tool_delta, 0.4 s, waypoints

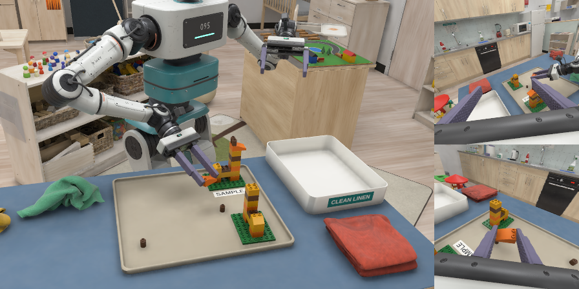R 0 665 1012, 64 45 -62, -69 0 -72, 47. L 240 434 1323, -14 34 -93, -99 1 15, 128. Base. Camera 783, 2 48 88, 100 -4 0

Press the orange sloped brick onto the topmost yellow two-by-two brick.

R566471535550504476490 L500500500
